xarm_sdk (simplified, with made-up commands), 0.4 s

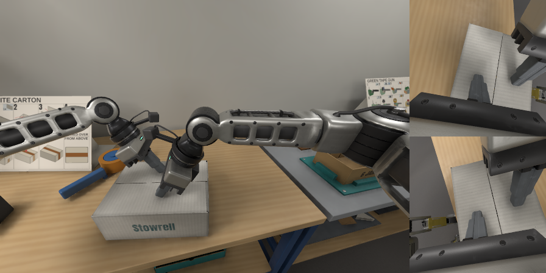R 381 106 120, -2 51 -86, 100 4 0, 0. L 466 130 120, 2 -51 -86, -100 -3 -1, 0. Base. Camera 129 -1 422, 87 -1 -50, -1 -100 0
right.set_servo_cartesian([380.9, 105.6, 119.9, 179.8, -30.9, 92.2])
right.set_gripper_position(0)
left.set_servo_cartesian([465.9, 129.7, 119.9, -179.6, -30.6, -88.3])
left.set_gripper_position(0)
base.move(0.0, 0.0, 0.0)

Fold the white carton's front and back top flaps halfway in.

right.set_servo_cartesian([373.1, 96.7, 160.7, 180.0, -30.1, 92.0])
right.set_gripper_position(1)
left.set_servo_cartesian([475.3, 138.9, 160.0, -180.0, -29.8, -88.1])
left.set_gripper_position(1)
